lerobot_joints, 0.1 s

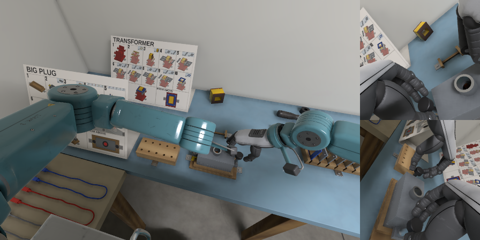R joints 80 45 -97 108 78 -40 -5, 437 -96 101, 0 0 -100, 36 93 0, 28, tips 15 25 125, 24 68 125, 6 68 125. L joints 74 20 -94 112 32 -97 104, 438 47 101, 0 0 -100, -98 -21 0, 27, tips 16 -26 124, 24 -68 125, 6 -68 125. Torso joints 383. Base. Head 15 48. Camera 120 21 577, 65 17 -74, 26 -97 0
{"right_j1.pos": 80.5, "right_j2.pos": 44.8, "right_j3.pos": -96.9, "right_j4.pos": 107.6, "right_j5.pos": 78.5, "right_j6.pos": -40.3, "right_j7.pos": -5.4, "right_grip.pos": 29, "right_thumb_x.pos": 14.9, "right_thumb_y.pos": 25.0, "right_thumb_z.pos": 124.5, "right_index_x.pos": 24.1, "right_index_y.pos": 67.8, "right_index_z.pos": 125.0, "right_middle_x.pos": 6.4, "right_middle_y.pos": 67.9, "right_middle_z.pos": 124.9, "left_j1.pos": 73.8, "left_j2.pos": 20.3, "left_j3.pos": -93.6, "left_j4.pos": 112.1, "left_j5.pos": 32.4, "left_j6.pos": -97.1, "left_j7.pos": 103.6, "left_grip.pos": 28, "left_thumb_x.pos": 15.6, "left_thumb_y.pos": -25.6, "left_thumb_z.pos": 124.1, "left_index_x.pos": 23.9, "left_index_y.pos": -67.9, "left_index_z.pos": 125.3, "left_middle_x.pos": 6.1, "left_middle_y.pos": -68.0, "left_middle_z.pos": 124.8, "t1.pos": 382.7, "forward.pos": 0.0, "left.pos": 0.0, "turn_left.pos": 0.0, "pan.pos": 15.1, "tilt.pos": 48.0}

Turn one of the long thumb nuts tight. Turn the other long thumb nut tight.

{"right_j1.pos": 80.5, "right_j2.pos": 44.8, "right_j3.pos": -96.8, "right_j4.pos": 107.6, "right_j5.pos": 78.4, "right_j6.pos": -40.3, "right_j7.pos": -5.3, "right_grip.pos": 29, "right_thumb_x.pos": 15.1, "right_thumb_y.pos": 25.2, "right_thumb_z.pos": 124.5, "right_index_x.pos": 24.1, "right_index_y.pos": 68.1, "right_index_z.pos": 125.0, "right_middle_x.pos": 6.3, "right_middle_y.pos": 67.7, "right_middle_z.pos": 124.8, "left_j1.pos": 73.8, "left_j2.pos": 20.3, "left_j3.pos": -93.7, "left_j4.pos": 112.0, "left_j5.pos": 32.4, "left_j6.pos": -96.9, "left_j7.pos": 103.4, "left_grip.pos": 24, "left_thumb_x.pos": 15.6, "left_thumb_y.pos": -29.6, "left_thumb_z.pos": 124.1, "left_index_x.pos": 23.9, "left_index_y.pos": -63.9, "left_index_z.pos": 125.3, "left_middle_x.pos": 6.1, "left_middle_y.pos": -65.0, "left_middle_z.pos": 124.8, "t1.pos": 382.7, "forward.pos": 0.0, "left.pos": 0.0, "turn_left.pos": 0.0, "pan.pos": 15.0, "tilt.pos": 48.0}
